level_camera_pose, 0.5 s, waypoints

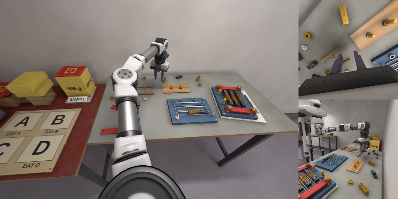R 67 455 663, 1 100 0, 93 -1 -37, 34. Base. Camera 552, 0 71 71, 100 0 0
R517614416501600500593499463034 B500500500

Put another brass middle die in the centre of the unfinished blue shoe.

B590441499
